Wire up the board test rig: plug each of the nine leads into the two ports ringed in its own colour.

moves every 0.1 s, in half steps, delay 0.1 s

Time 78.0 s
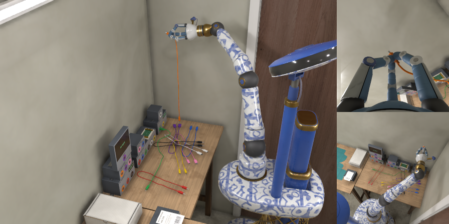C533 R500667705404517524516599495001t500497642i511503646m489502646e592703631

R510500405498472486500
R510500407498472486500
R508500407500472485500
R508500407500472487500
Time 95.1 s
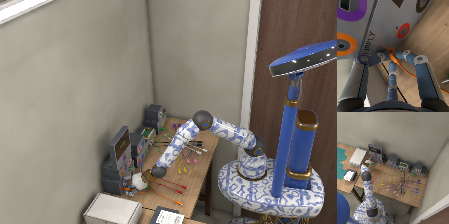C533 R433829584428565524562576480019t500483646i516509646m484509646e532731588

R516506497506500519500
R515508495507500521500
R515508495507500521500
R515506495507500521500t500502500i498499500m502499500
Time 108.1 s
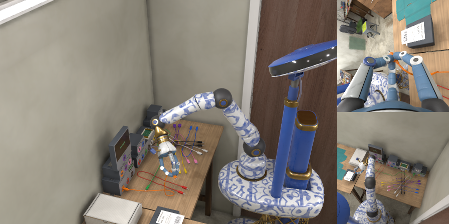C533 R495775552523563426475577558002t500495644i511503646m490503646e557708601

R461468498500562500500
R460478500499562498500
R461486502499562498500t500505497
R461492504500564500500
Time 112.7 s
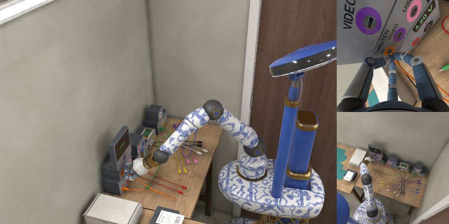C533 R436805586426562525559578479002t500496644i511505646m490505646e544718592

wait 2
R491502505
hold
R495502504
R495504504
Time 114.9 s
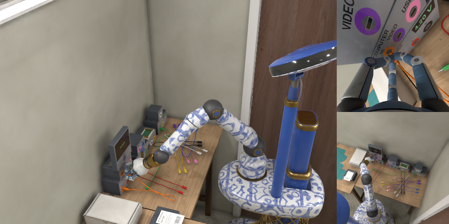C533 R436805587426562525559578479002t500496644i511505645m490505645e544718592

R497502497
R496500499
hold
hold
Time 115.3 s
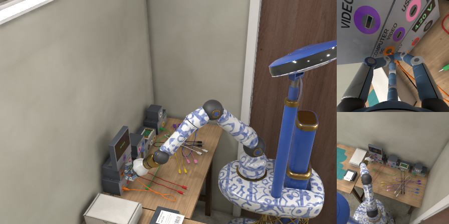C533 R436805586426562525559578479002t500496644i511505645m490504645e544718591

R496500501
R497500499
R497500497
hold
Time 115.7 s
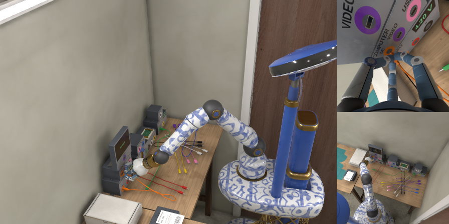C533 R436805586426562525559578479002t500496644i511505645m490504645e544718591

R501496497
R499496498
R497498499
R496500499
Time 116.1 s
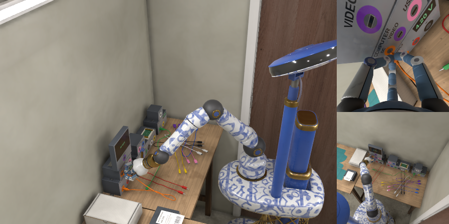C533 R436805586426562525559578479002t500496644i510505645m490504645e544718591

hold
R496502501m526494484
R497502503
R499498503i475493484
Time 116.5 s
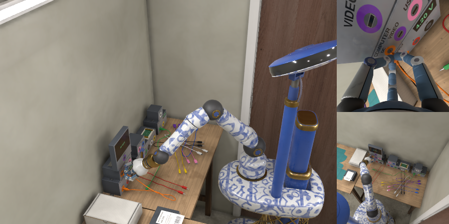C533 R435805586426562525559578479002t500496644i510505645m490504645e544718591

R499496503
R499498503
R503500503
R503498503
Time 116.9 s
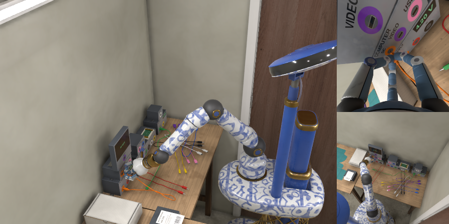C533 R436805586426562525559578479002t500496644i510505645m490504645e544718591

R499498503
R497498503
R495500504
hold
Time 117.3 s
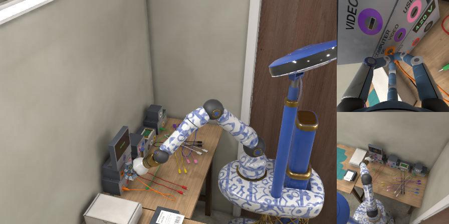C533 R436804586426562525559578479002t500496644i510505645m490504645e544718592

R496500501
R496500501
R494500502
hold
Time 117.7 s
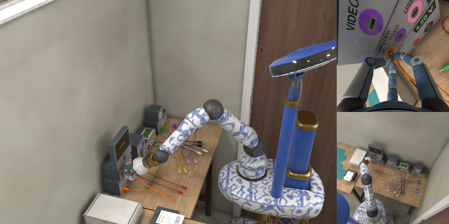C533 R435804586426562525559578479002t500496644i510505645m490504645e544718592

R494500502
R492500502
hold
R493502504
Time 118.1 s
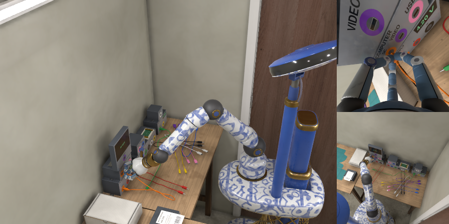C533 R435804586426562525559578479002t500496644i510505645m490504645e544718592

hold
R491502505
hold
R491500505500502500500
R489500506
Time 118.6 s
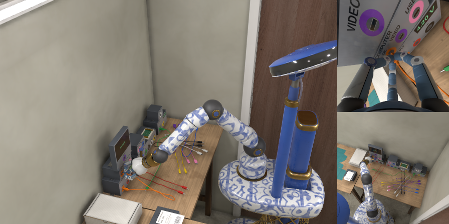C533 R435804587426562525559578479002t500496644i510505645m490504645e543718592

hold
R489502506
R489500506
hold
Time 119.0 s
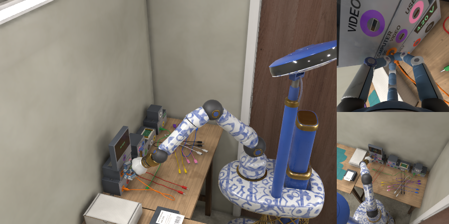C533 R434804587426563526559578479002t500496644i510505645m490505645e543718592

R491502505500500500500
R491502505
R489500506
R491500505500500500500
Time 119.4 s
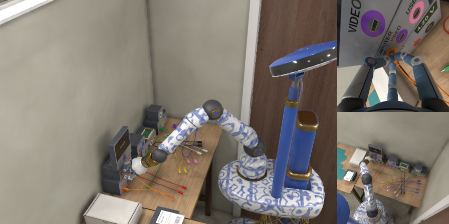C533 R434804587427563525559578479002t500497644i510505645m490505645e543718592

R493502504
hold
R495502504
hold
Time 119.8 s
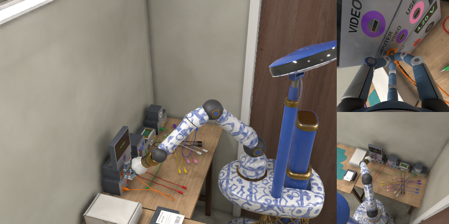C533 R434804587427563525559577478002t500497644i510505645m490505645e543718592

hold
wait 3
R496502501
hold
R498500501
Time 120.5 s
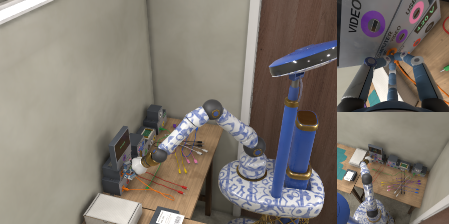C533 R434804587427563525559578479002t500496644i510505645m490505645e543718592

R501498502
hold
R500498500
R501498502
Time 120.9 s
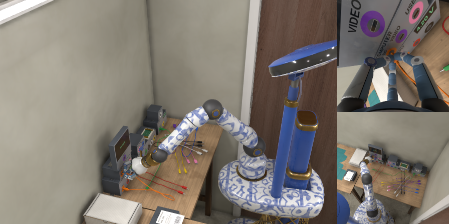C533 R435804587427563525559578479002t500496644i510505645m490504646e544718592

hold
R499498503
R497498503
hold
R497498503
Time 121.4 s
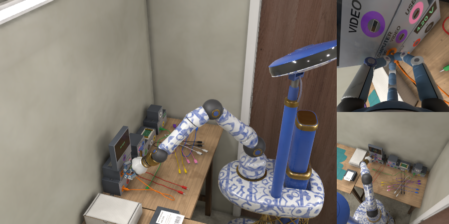C533 R435804587427563525559578479002t500496644i510505645m490505646e544718592

hold
hold
R501502504
R499502503
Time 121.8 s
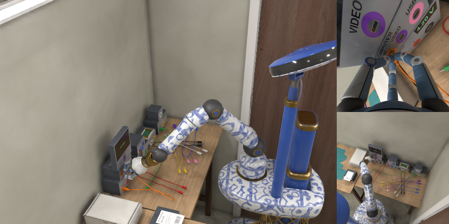C533 R435804587427563525559578479002t500496644i510505645m490505646e544718592

R500502500
R499502498
R499504498
R499502498
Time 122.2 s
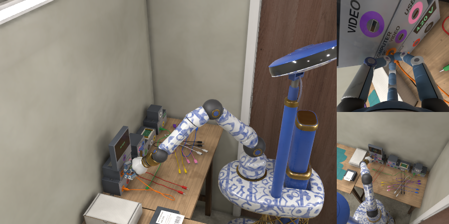C533 R435804587427563525559578479002t500496644i510505645m490504645e544718592

R499498496
hold
R497500497
R496500499
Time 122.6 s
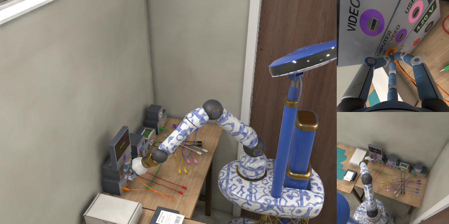C533 R435804586427563526559578479002t500496644i511505645m490504646e544718592

hold
hold
R496500499
R497498499
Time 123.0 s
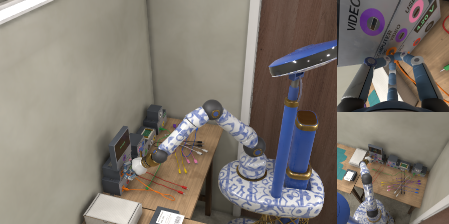C533 R435804586427563526559578479002t500496644i511505645m490504646e543718592

R499496498
hold
R500496500
R502494499
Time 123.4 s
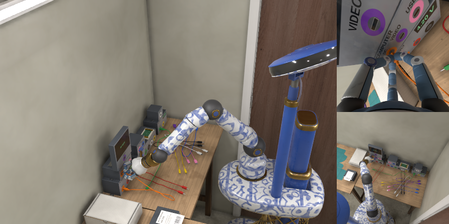C533 R435804586427563526559578479002t500496644i511505645m490504646e544718592

R500494500
R496496499
R496498499
R494498502
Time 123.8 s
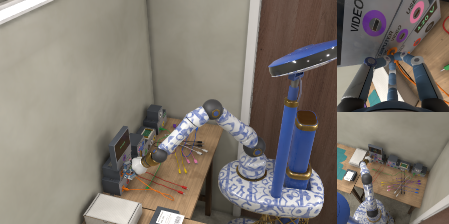C533 R434803586427563526559578478002t500496644i511505645m490505646e544718592

hold
R494500502
hold
R494502502
hold
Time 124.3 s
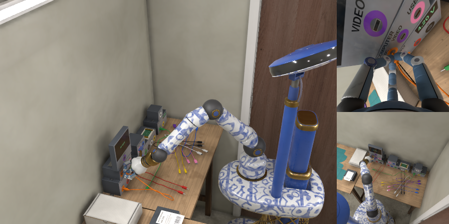C533 R434803586427563526559578479002t500496644i510505645m490505646e543718592

R495502504500500500500
hold
R493500504500502500500
R490500503502502499500
hold
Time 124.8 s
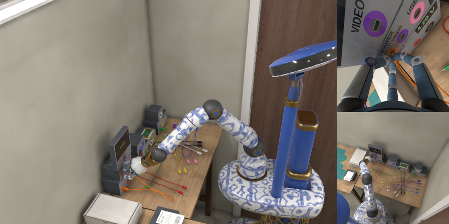C533 R434803587427564526560577478002t500496644i510505645m490505646e543718592

R491502505500500500500
R489502506499502498500
hold
hold
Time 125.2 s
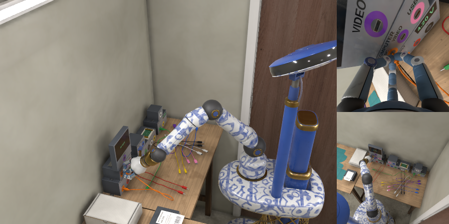C533 R434803587429565527561576478002t500497644i510506645m490505646e543719592

R491502505500500500500
R491502505499500498500
hold
Ri475492483
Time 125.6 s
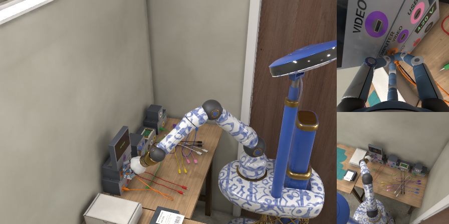C533 R434803587429566527562576477002t500497644i510505645m490505646e543719593

R494502506
hold
Ri475492484
R495502504
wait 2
R494502506
R494502506502502499500
hold
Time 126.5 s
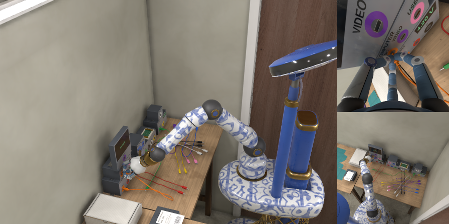C533 R434803587429566527562576478002t500497644i510505645m490505646e543719593

R498500501500500500500
R498500501498498501500
hold
hold
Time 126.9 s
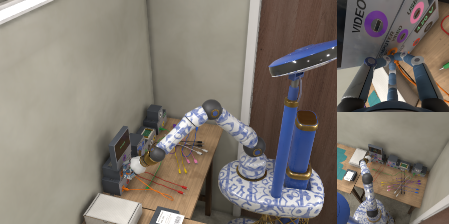C533 R434803586430566526562575477002t500496644i510505645m490505646e543719593

hold
R504500501
R512500498
R515500495
R519498494
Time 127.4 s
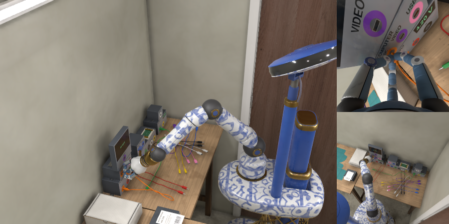C533 R435803586430566526562575478002t500496644i511505645m490504646e543718593

R515496495
hold
hold
R503504501501494504500
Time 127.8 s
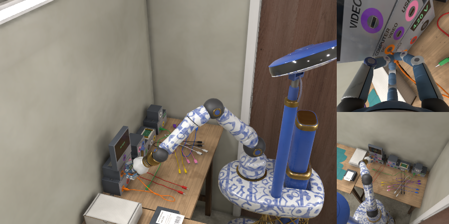C533 R437803585429566526562575478002t500496644i511504645m490504645e545717592

R505506503502486508500
R507508502502482508500
R505508503502482506500
R503506503501488504500
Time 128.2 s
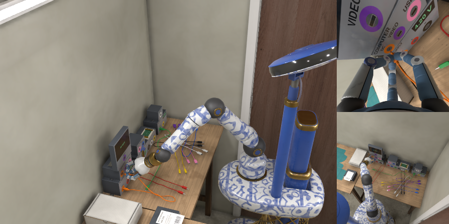C533 R438804585425563522560578483002t500496644i511504645m490504645e546716592

R503502501501494502500
R502500499
hold
hold
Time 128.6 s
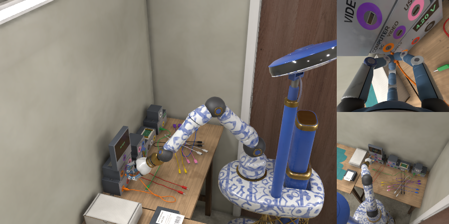C533 R438805586423561517560579488002t500496644i511504645m490504645e547715593

R500500500502504506500
R498500501503506510500
R498500501504508511500
R498500501503508510500
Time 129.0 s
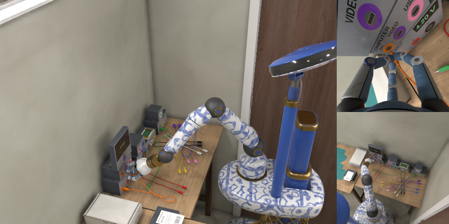C533 R438805586421558520557581487002t500496644i511504645m490504645e546716592

R498500501502504508500
R500500500501502504500
hold
hold
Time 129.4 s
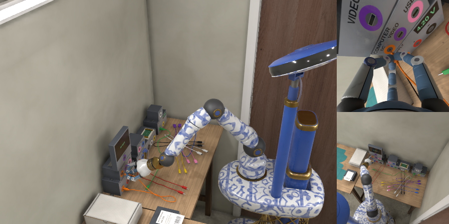C533 R438805586419554523552584487002t500496644i511504645m490504645e545717591

hold
R498500501
R494500502
R491500505
R491500505
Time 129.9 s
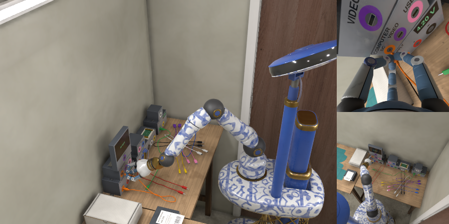C533 R437805586419554524552584487002t500496644i511504645m490504645e545717591

R491500505
R490500503i474494484
R489500504
hold
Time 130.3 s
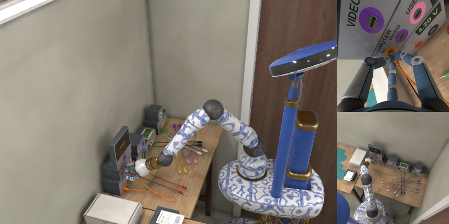C533 R436805587419554524552584487002t500496644i511504645m490504645e544718591

hold
R493500504
hold
hold
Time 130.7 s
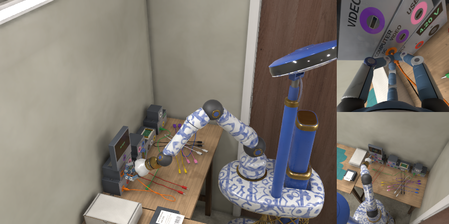C533 R435805587419554524552584487002t500496644i510505645m490504645e544718591

R491502505
hold
hold
hold
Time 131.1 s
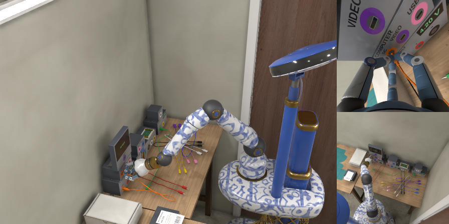C533 R435805587419554524552584487002t500496644i510505645m490504645e543718592

R495500504t500509495i465486471m536487470
R497500503t500511493i469485474m533487473
Rt500503498i488495493m513495493
R499502503t500499500i500501500m499501500
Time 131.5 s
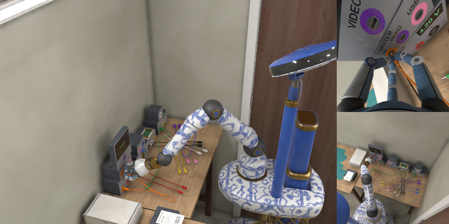C533 R435805587419554524552584487000t500497643i510504645m490503645e544718592

Rt500498500i501502500
R499502503501502502500t500497500i501502500m499502500
R506504500503502510500t500496501i502501500m499501500
R516508497505502517500t500492501i504503500m496503500
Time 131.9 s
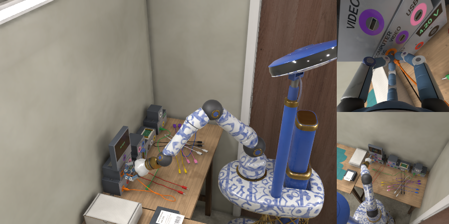C533 R435805587419553525551585486006t500494644i513506645m487505646e543718592

R519510494507502523500t500491502i505504501m496504501
R519510494507502523500t500495502i501501501m499502501
R520510491507502523500t500498502i498500501m502500501
R519510494507502523500t500499501i496498500m503499500
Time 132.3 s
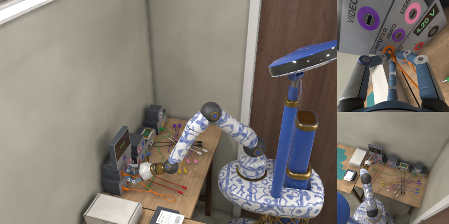C533 R439807586412539528538592490017t500486646i516509646m484508647e542720590

R511506496i497499500
R504502499502500506500
hold
Rt500502500i498499500m503499500
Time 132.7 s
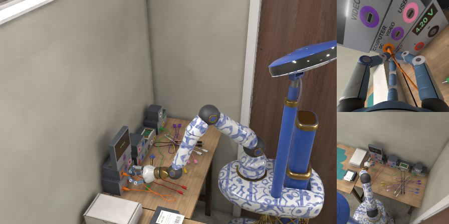C533 R441807585409530529529595493014t500485646i513507646m487507647e540722588

Rt500505500i496498500m504498500
Rm504498500
Rt500505500i496498500m505497500
Rt500505500i496497500m505497500
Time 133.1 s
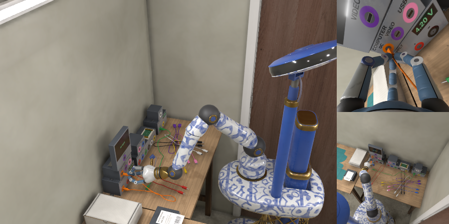C533 R441808585409530529529595493006t500490646i510506647m490506647e540722588

Rt500505500i496497500m505497500
Rt500505500i495497500m505497500
Rt500506500i494497499m506497499
Rt500507499i495497499m502499499
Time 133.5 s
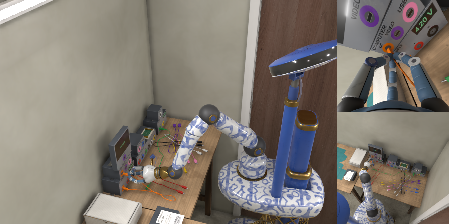C533 R441808585409530529529595493001t500493648i508505648m492504648e540722588

Rt500510495i487493493m513493493
Rt500524484i471483477m530482476
R495498504t500534473i460476458m542475457
R493496504t500537469i459475453m544474451
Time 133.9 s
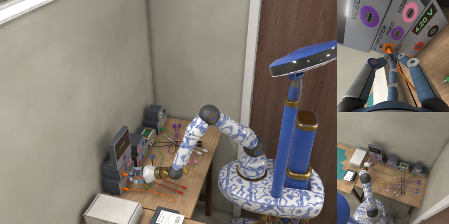C533 R441807585409530529529595493000t500495648i505504647m493505648e540722588

R491496505
R487498504t500534472i461477457m541475455
R483500505i461477458m540475456
R479500507i460477457m540475455
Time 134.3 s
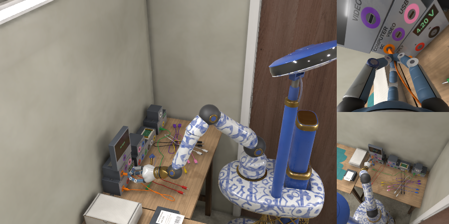C533 R440807585409530529530595493000t500496647i506503647m495505648e540722588

R476500510t500535471i460477455m541474453
R474500510i459476454m541474452
R475498512
R471500513
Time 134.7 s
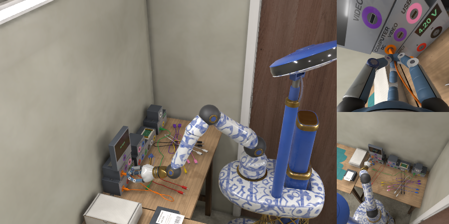C533 R439806585409530529530595493000t500496647i506504647m495505648e539723588

R471500513
hold
hold
R478500511t500531474i462478460m538476458
R485500511t500515487i478486480m523485479
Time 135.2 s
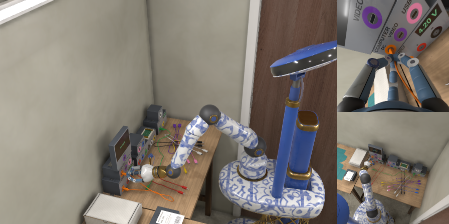C533 R439806585409531529530595493000t500496647i506504647m495505648e539723588

R488500510t500495497i500499496m500498495
R490500509t500487500i509504500m491503499
R494498506t500486501i510505501m489504500
R499496504t500489502i510505502m490504501
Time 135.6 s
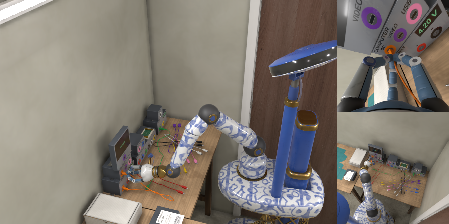C533 R438806586409531529530595493002t500492644i507505644m492505645e539723589

R510486497t500497501i504503501m495502501
R517472495t500498501i503502501m497502501
R524456490503496501500t500499500
R529448485506492500500
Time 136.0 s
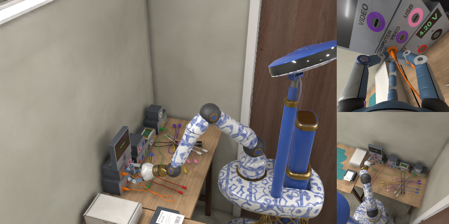C533 R440803586409530529529595493021t500482647i516509646m483509646e541720589

R523436480520480490500
R512430477530470476500
R504440486531462467500
R504460492526458464500
